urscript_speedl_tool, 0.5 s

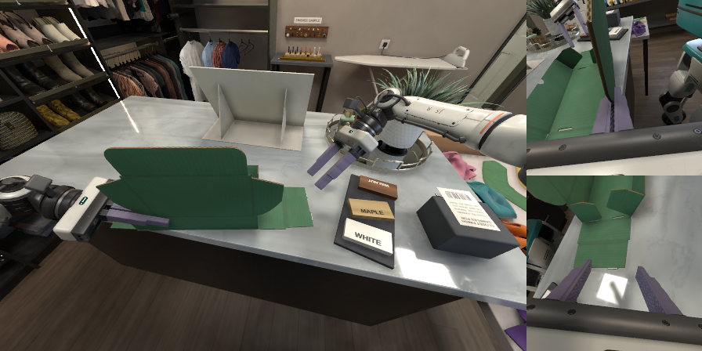R 156 378 376, -63 72 -29, 0 37 93, 84. L -235 376 232, 92 40 4, 1 7 -100, 3. Base. Head 0 45. Camera 433, 0 70 71, 100 0 0

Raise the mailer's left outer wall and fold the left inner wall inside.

speedl(in_tool([-0.001, -0.001, -0.002, 0.00, 0.00, 0.00]), a=5) # right
rq_move(89) # right
speedl(in_tool([0.016, -0.001, -0.017, -0.01, 0.17, 0.00]), a=5) # left
rq_move(255) # left
set_base([0.000, 0.000, 0.000])
set_head([0.00, 0.00])
